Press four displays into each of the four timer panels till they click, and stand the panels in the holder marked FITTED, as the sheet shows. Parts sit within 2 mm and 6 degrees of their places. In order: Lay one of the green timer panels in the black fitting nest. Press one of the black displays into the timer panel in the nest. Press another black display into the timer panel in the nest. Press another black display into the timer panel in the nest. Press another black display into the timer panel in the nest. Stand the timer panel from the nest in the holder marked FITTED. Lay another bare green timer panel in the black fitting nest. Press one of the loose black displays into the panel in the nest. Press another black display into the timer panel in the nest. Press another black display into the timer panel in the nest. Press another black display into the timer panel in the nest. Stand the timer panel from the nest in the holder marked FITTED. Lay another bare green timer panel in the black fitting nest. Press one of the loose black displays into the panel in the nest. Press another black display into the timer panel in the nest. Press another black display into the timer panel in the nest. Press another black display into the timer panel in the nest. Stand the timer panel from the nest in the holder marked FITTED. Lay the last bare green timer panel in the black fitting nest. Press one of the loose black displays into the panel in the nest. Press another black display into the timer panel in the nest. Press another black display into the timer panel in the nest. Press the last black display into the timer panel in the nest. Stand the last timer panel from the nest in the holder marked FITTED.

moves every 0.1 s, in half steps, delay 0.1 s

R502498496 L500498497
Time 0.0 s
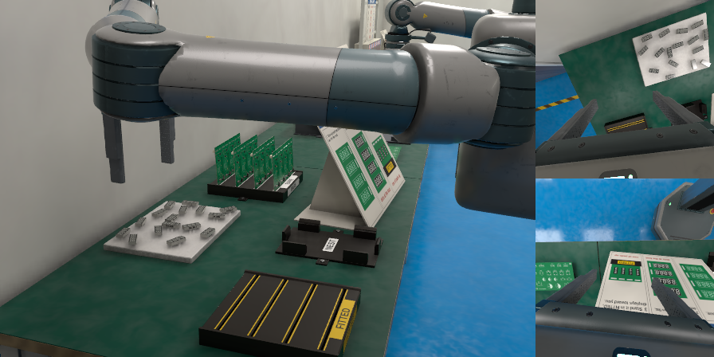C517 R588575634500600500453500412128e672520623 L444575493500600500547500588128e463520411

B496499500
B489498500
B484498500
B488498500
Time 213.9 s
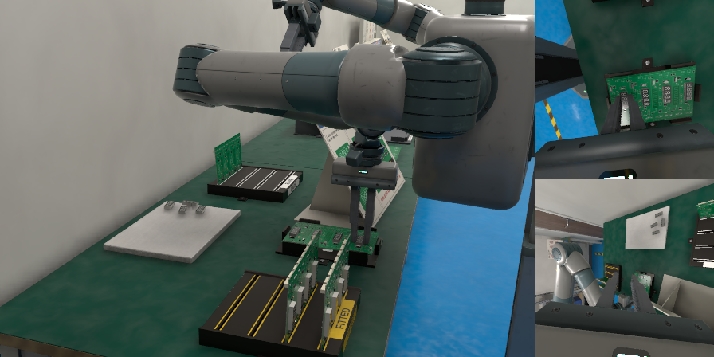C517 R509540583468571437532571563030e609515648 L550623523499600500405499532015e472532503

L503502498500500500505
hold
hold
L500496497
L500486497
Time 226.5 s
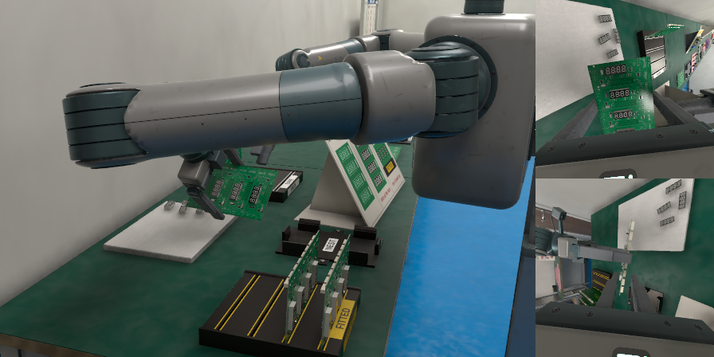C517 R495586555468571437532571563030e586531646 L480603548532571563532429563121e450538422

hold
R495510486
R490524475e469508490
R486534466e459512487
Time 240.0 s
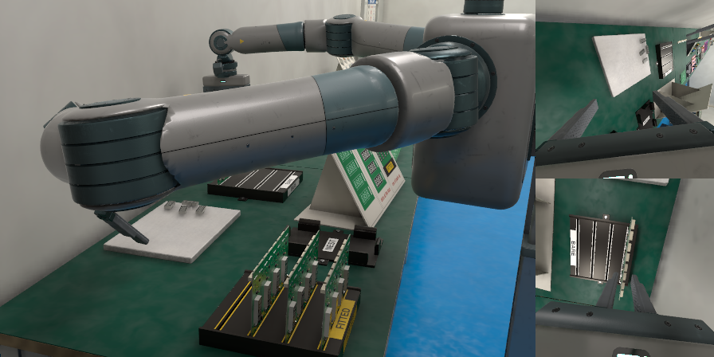C517 R474598650506600499405506532030e554523632 L447596501532571563532429563128e464536382

hold
hold
hold
R502500499
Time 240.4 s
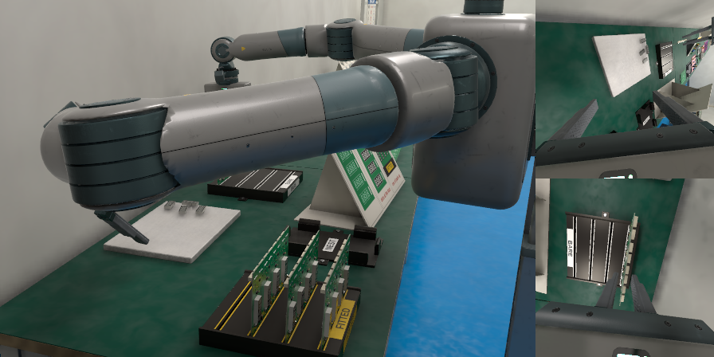C517 R475601650506600498405506532030e555524632 L447596501532571563532429563128e464536382

hold
hold
R502498499500502500470
hold
hold
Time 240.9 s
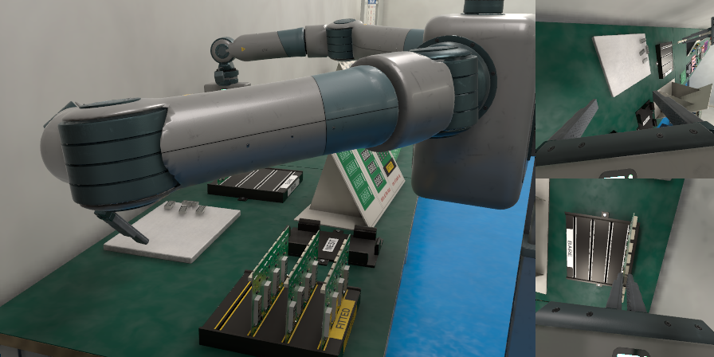C517 R475601650506600498405506532008e554525632 L447596501532571563532429563128e464536382

hold
R504490499e491490494
R502478499e490486493
R502458499
R500442500
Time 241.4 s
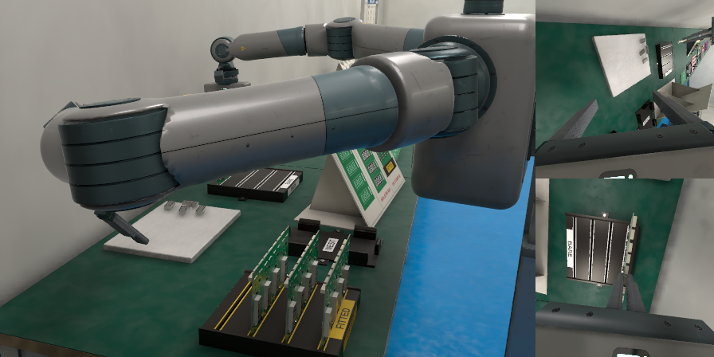C517 R475599650506600498406506532008e554522632 L447596501532571563532429563128e464536382

R504440485498508497500
R513452456496522491500
R522470421491540484500
R532490389488554479500
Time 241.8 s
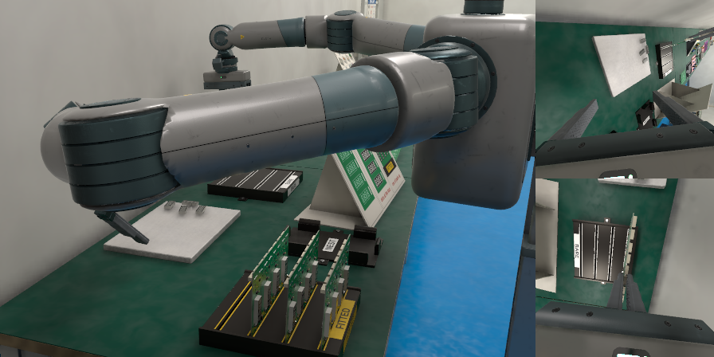C517 R475591646508600497408509539008e554518631 L448595501532571563532429563128e464536382

R538502370484562477500
R540508362482566478500
R541512356479568478500 L511498512
R539512355476568480500e515514511 L526498533
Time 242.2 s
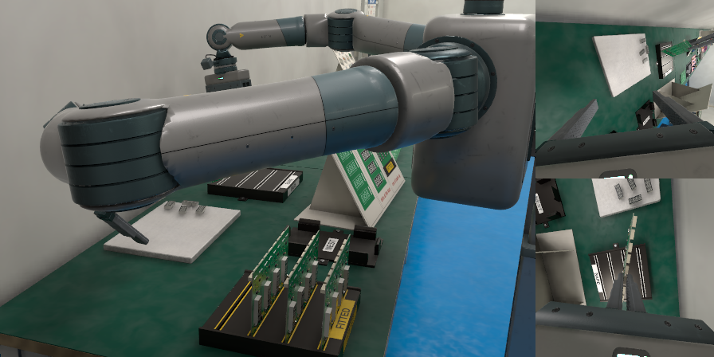C517 R481591625517597484429523566008e555519632 L447596501532571563532429563128e463536382

R535514353473568482500e523518515 L549498566
R534512354472568485500 L573498600
R532512355471568486500 L590496625
R531512353470568489500 L600496635e454494608
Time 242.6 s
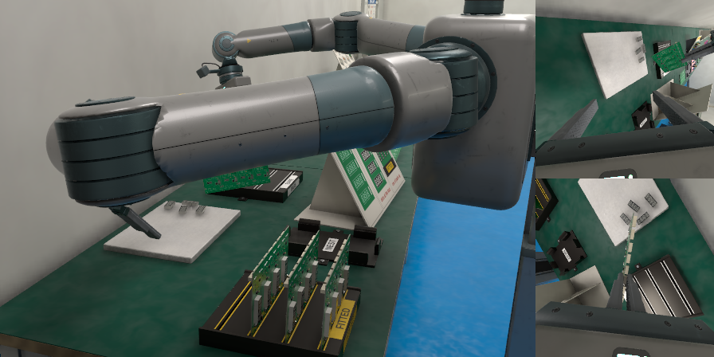C517 R486594601516592465462539584008e561521636 L455596512532571563532429563128e459536391

R529510354468568493500 L597496630e458492613
R527510354469570498500 L586496615e464490609
R523508356468570500500 L569496591e473492590
R521506356468570503500 L552496566e481492570
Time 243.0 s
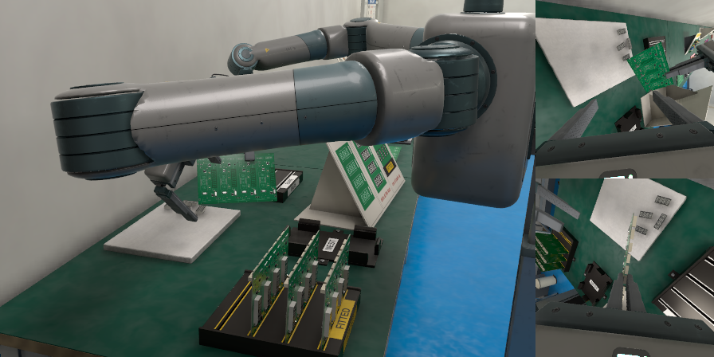C517 R491597574499584445501555584008e570525641 L472595535532571563532429563128e453534409

R515500365469564505500 L534498545
R509490381473556507500 L521496527
R504482404477546506500 L512498514
R499478430485534506500
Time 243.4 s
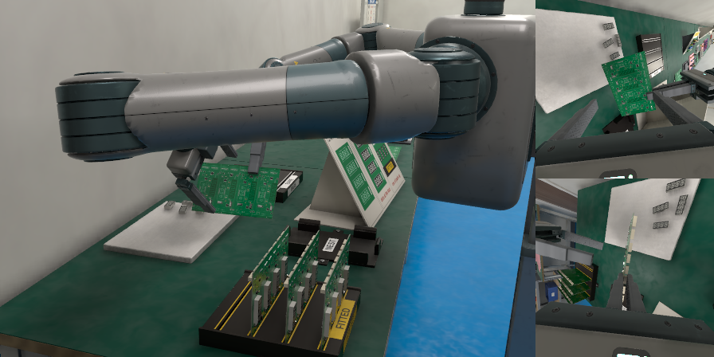C517 R493596554477575438526567570008e577527643 L476595541532571563532429563128e451533415

R497480453489522505500
R495484472492514503500
R497490485
hold
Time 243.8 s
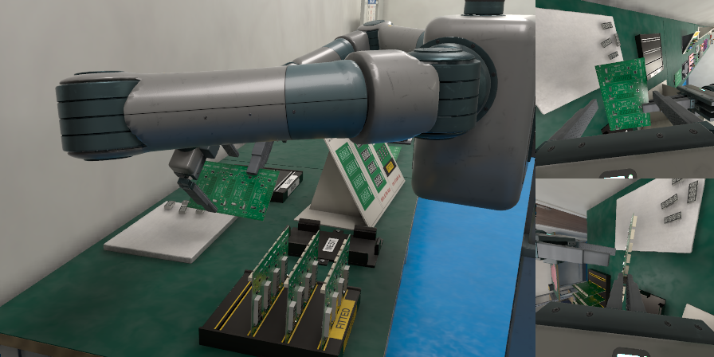C517 R492594549469571437532570563008e577526643 L476595542532571563532429563128e451533415

hold
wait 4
L502498496
hold
hold
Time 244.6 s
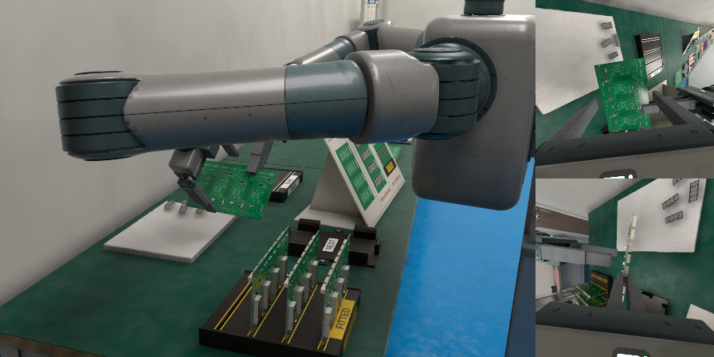C517 R491594548469571437532571563008e577526643 L476595541532571563532429563128e451533415

hold
hold
L508510511
L513524522
L516534530497500500500
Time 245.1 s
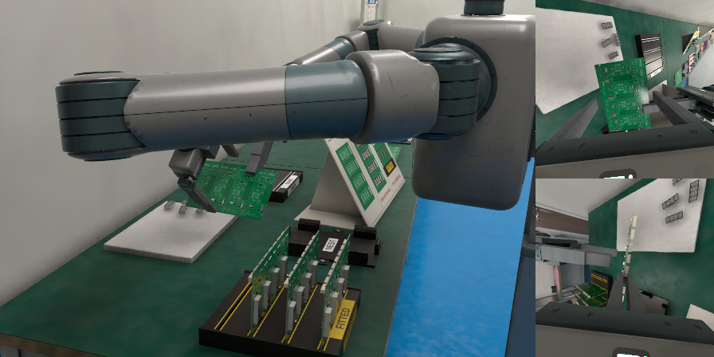C517 R492594548469571437532571563008e577526643 L477596542532571563532429563128e451534416

L516534530
L513526525
R503496498 L512518516
hold
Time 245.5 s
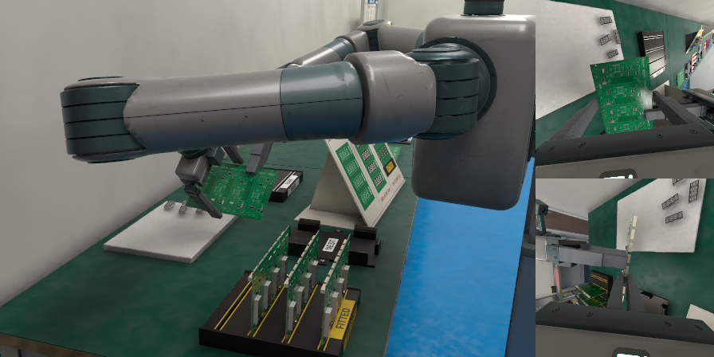C517 R492594548469571437532571563008e577525643 L479602547532571562532430564128e450536422

L505504504
L503500500
hold
hold
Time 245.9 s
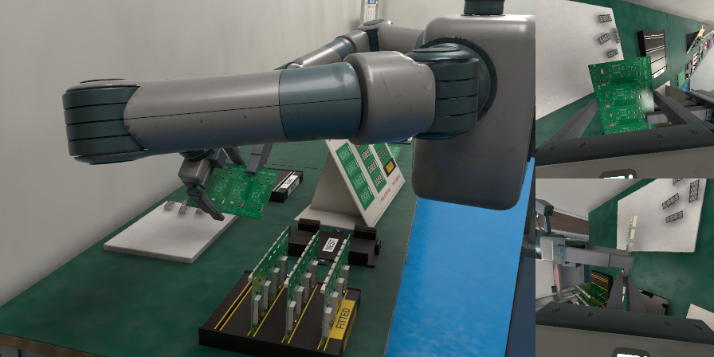C517 R492594548469571437532571563008e577525643 L479603548532571563532430564128e450537423

L502498499500500500472
hold
hold
R502498499501500502500
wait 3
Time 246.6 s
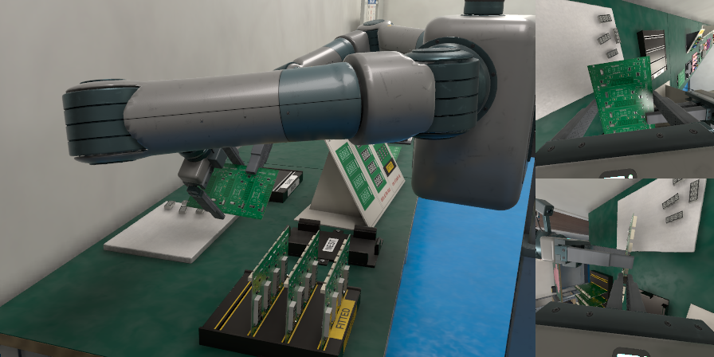C517 R492594548468571437532571563008e577525643 L479603548532571563532430564121e450537423

R502498499500500500522
hold
hold
hold
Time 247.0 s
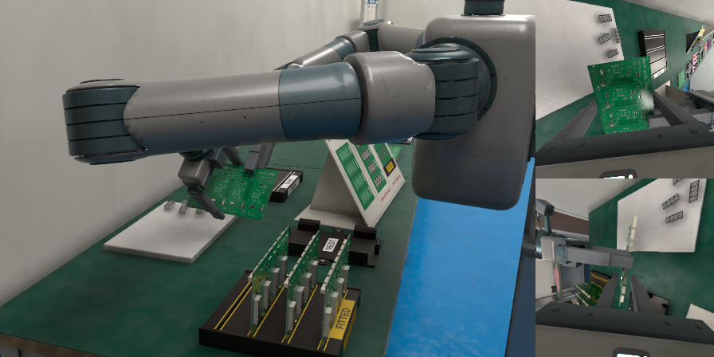C517 R492594548469571437532571563030e577525643 L479603548532571562532430564121e450537423

R503496500
R507484510
R515468524 L503496498
R526444543 L512486489491500504500
R534422559e569470518 L524474478478498511500
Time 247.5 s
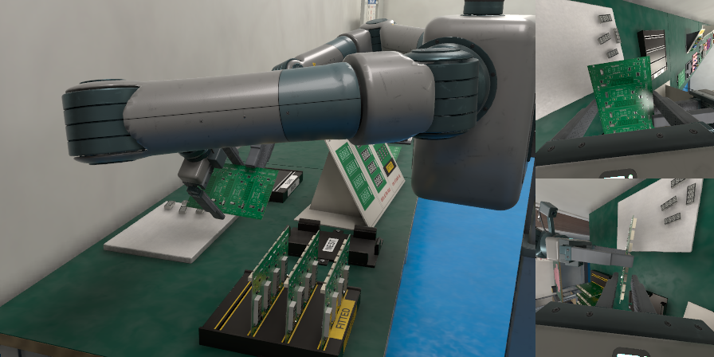C517 R493589552468571437532571563030e581524645 L480602547532572562532431565121e450536423

R540398570 L546458465462494519500
R543382578 L564450452450490526500
R544372579 L581454445441488527500e511352612
R544368576 L589466442436488528500e523358640
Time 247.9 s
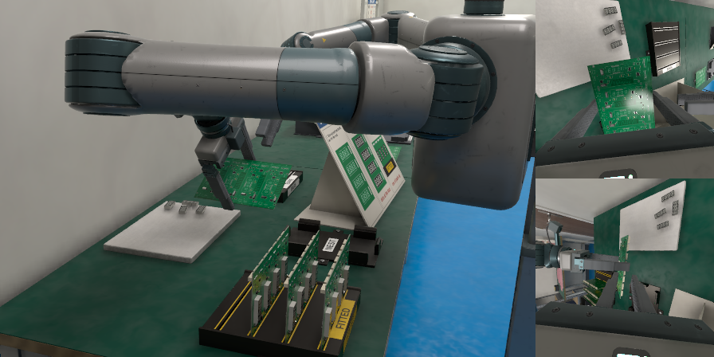C517 R500572564468571437532571563030e596518647 L489596541520588543535452581121e450516433

R543366575 L597486446435490529500e537376670
R542368573500500500500 L602508450435490526500e551406690
R536382565 L610534462445492522500
R531400554 L620558472460492516500
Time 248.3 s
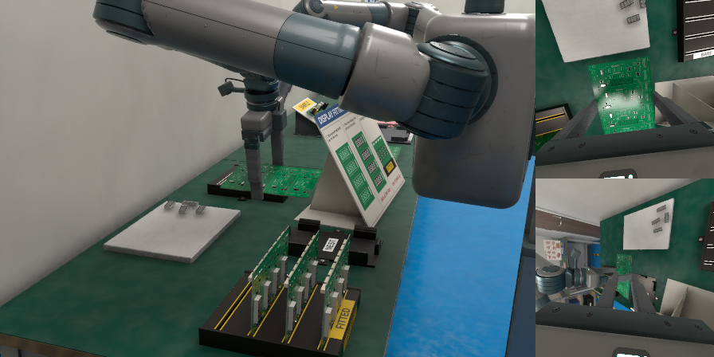C517 R507550577468571437532571563030e608512648 L505596533504599510534489593121e456499462

R522426538 L627580482477496509500
R515448524 L626596487
R508470511 L609600492e542574615
L587600495
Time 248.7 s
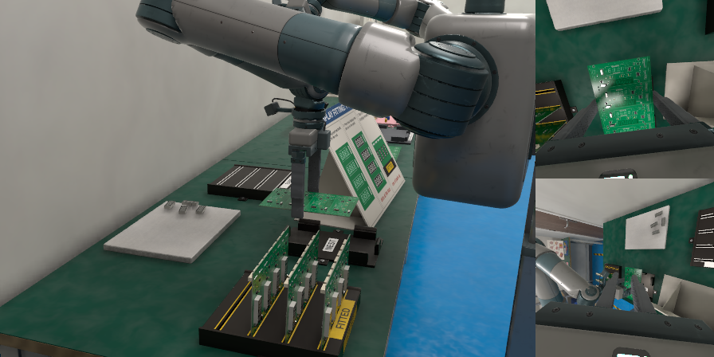C517 R510540583468571437532571563030e611510648 L525611531500600499533501595121e464506487

L557586497
L532572497
L515550497
L507534495
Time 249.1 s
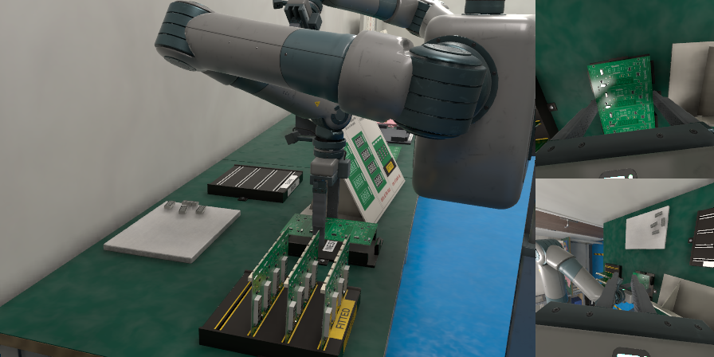C517 R510540583468571437532571563030e611510648 L533625531500600500533500594121e467517495

L503520498
L500512497
L502506496
L503502493
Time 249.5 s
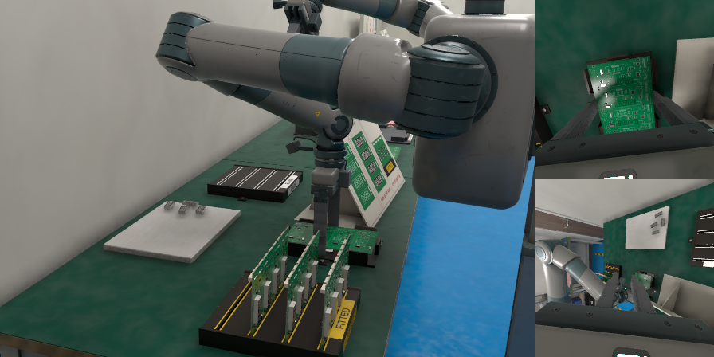C517 R510540583468571437532571563030e611510648 L533627531500600500533500594121e467519496

hold
L503500493
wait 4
R501496494
R500496493
hold
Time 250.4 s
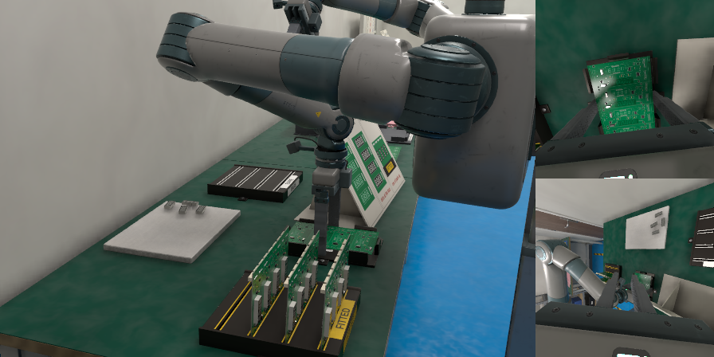C517 R510540583468571437532571563030e611510648 L533627531500600500532500595121e467519496

R499498496
hold
hold
L501500494500502500510
hold
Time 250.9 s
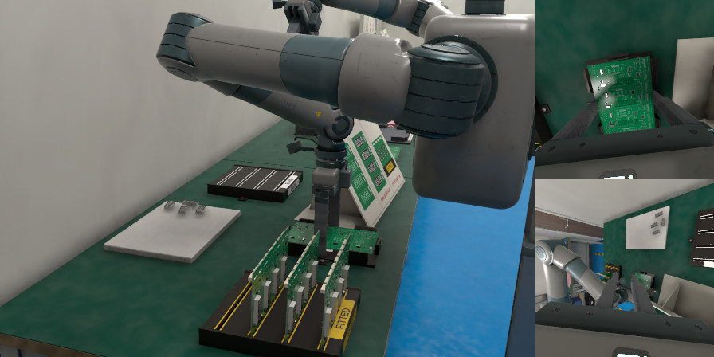C517 R509540583468571437532571563030e611510648 L533627531500600500532500595121e467520496

hold
hold
L502490499
L502474499
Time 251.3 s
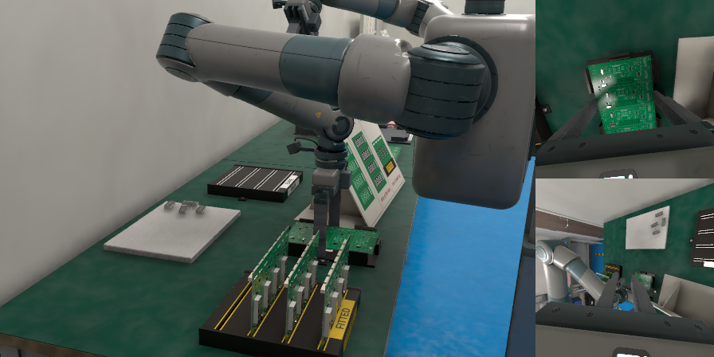C517 R509540582468571437532571563030e611510648 L533627530500600500533500594128e467519496

L496450498e495456486
L483430497e494438475
L452426495500492500500e479432446
L411434495500476500500
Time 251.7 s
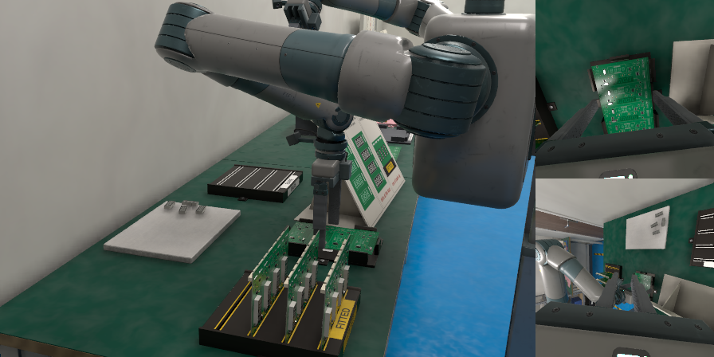C517 R509540583468571437532571563030e611510648 L532619531500600500533500594128e466511492

L371452501500454500500
L349472511500430500500
L344488529500412500500e463496413
L348496548500402500500e476508446
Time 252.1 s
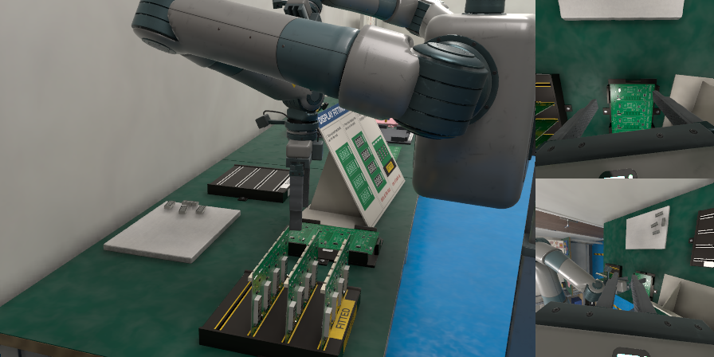C517 R509540582468571437532571563030e611510648 L511611532500600500506500600128e458506475

L354498567501400502500e488514476
L357498579501400502500e497520502
L361500588501400502500e505522524
L366500595501398502500
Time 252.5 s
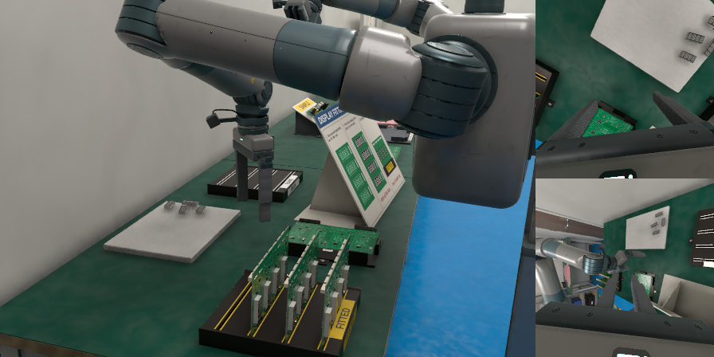C517 R509540583468571437532571563030e611510648 L486611543501600499450501587128e457509472

L370500600501398502500
L372500603502398503500
L380500597501406504500
L396504585501416504500
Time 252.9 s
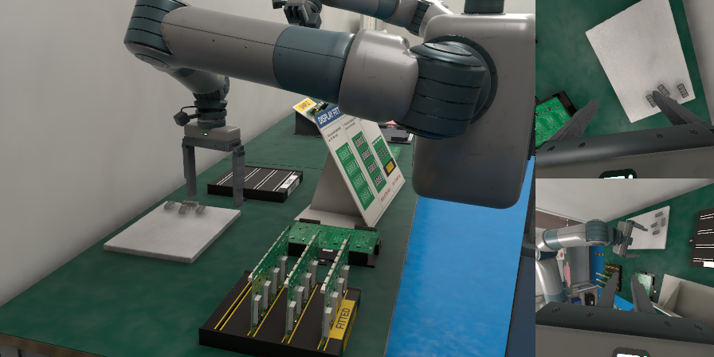C517 R509540583468571437532571563030e611510648 L464612560501600499410502545128e460514482

L418508568502434503500
L441514549502450503500
L463516531502466503500
L483514517501480502500
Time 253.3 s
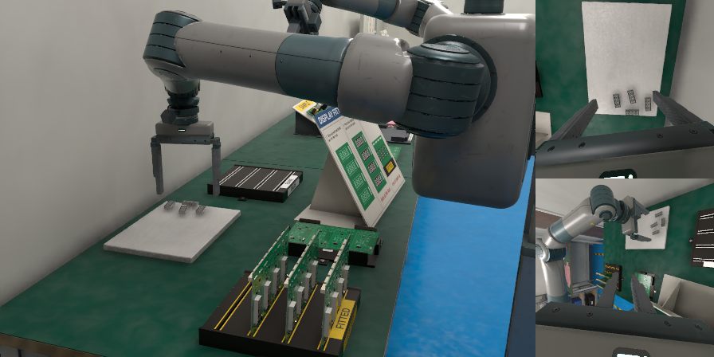C517 R509540583468571437532571563030e611510648 L450614571501600500400501506128e464520491

L493508507501490502500
L498504501
hold
hold
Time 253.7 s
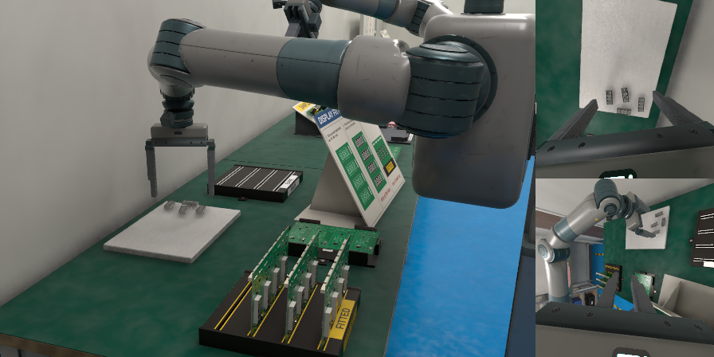C517 R509540583468571437532571563030e611510648 L449615573500600500400500501128e465522492

L502500499
hold
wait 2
L502504496500500500460
L502510496500500500460
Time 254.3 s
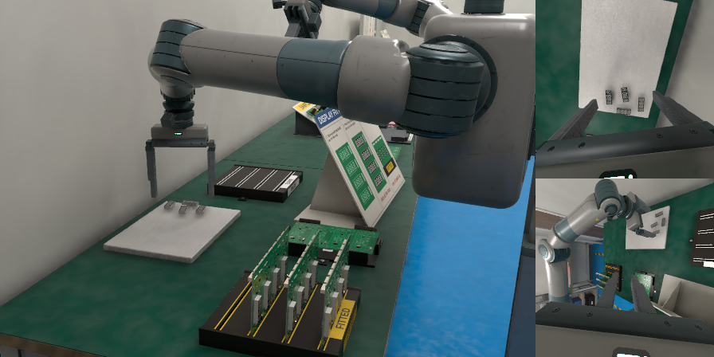C517 R509540583468571437532571563030e611510648 L449615573500600500400500502125e465522493

L500516497500500500460
L500518497500500500460
L500518497500498500460
L500518497501498502476
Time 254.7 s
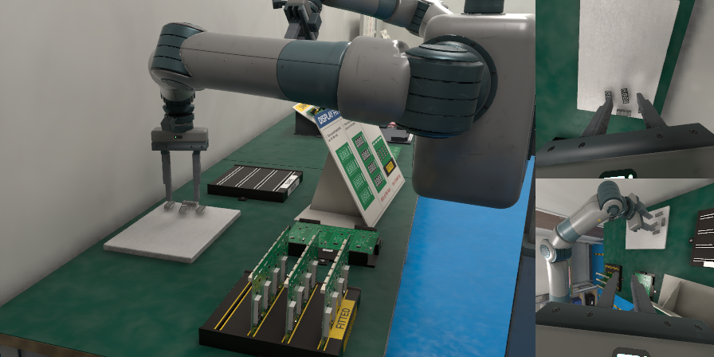C517 R509540583468571437532571563030e611510648 L449618573500600500400500501033e465524493

L500518497
L500518497
L500518497500500500500
L500518497
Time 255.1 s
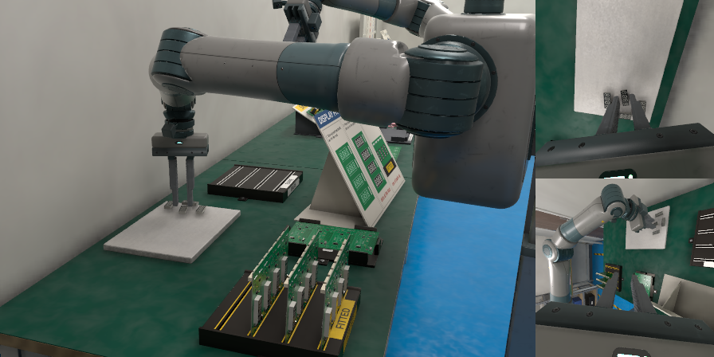C517 R509540583468571437532571563030e611510648 L449622573500600500400500501024e465526493

L500514497
L500508497
hold
hold
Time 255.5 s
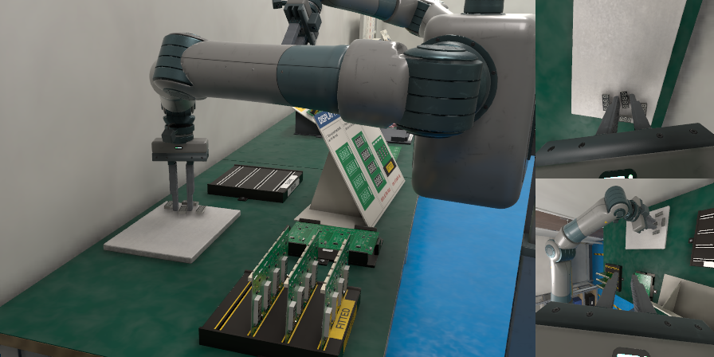C517 R509540583468571437532571563030e611510648 L449624573500600500400500501024e466528494

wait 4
L501498494
hold
hold
hold
